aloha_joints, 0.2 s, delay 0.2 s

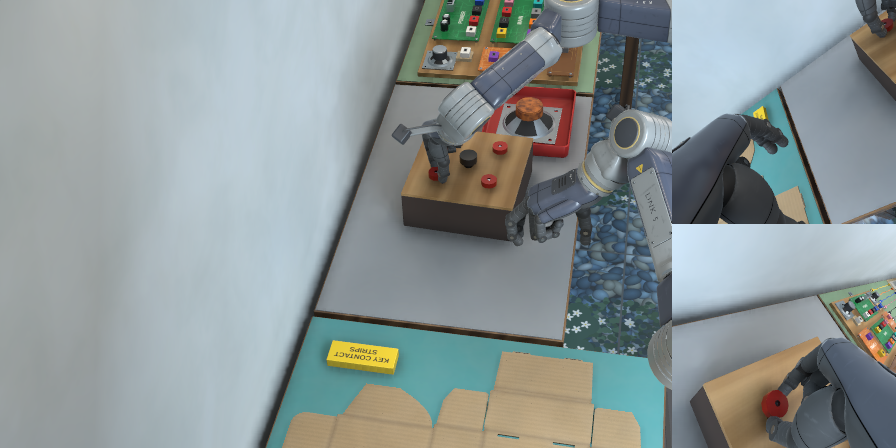R joints 0 89 -94 54 59 -104 116, 602 -71 98, 0 0 -100, 42 -91 0, 12, tips 13 28 124, 15 65 125, 7 45 62, -10 43 56, -22 42 50. L joints 57 82 -65 130 65 -99 62, 401 185 191, 0 0 -100, -100 0 0, 84, tips 15 3 125, 24 -96 125, 7 -96 125, -10 -40 66, -21 -39 59. Torso joints 510. Base. Camera 425 1342 1288, 19 -71 -67, -98 -17 -10
[1.001, 1.435, -1.139, 2.269, 1.128, -1.735, 1.089, 0.87, 0.015, 0.003, 0.125, 0.024, -0.096, 0.125, 0.007, -0.096, 0.125, -0.010, -0.040, 0.066, -0.021, -0.039, 0.059, 0.002, 1.555, -1.639, 0.948, 1.027, -1.814, 2.029, 0.13, 0.013, 0.028, 0.124, 0.015, 0.065, 0.125, 0.007, 0.045, 0.062, -0.010, 0.043, 0.056, -0.022, 0.042, 0.050, 0.510, 0.000, 0.000, 0.000]

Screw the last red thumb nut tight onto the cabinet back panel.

[1.000, 1.437, -1.134, 2.269, 1.133, -1.737, 1.089, 0.87, 0.015, 0.003, 0.124, 0.024, -0.096, 0.125, 0.007, -0.096, 0.125, -0.010, -0.040, 0.067, -0.021, -0.039, 0.060, 0.295, 1.594, -1.677, 1.355, 0.968, -1.401, 1.521, 0.21, 0.013, 0.023, 0.124, 0.015, 0.070, 0.125, 0.007, 0.045, 0.065, -0.010, 0.041, 0.057, -0.021, 0.041, 0.051, 0.509, 0.000, 0.000, 0.000]
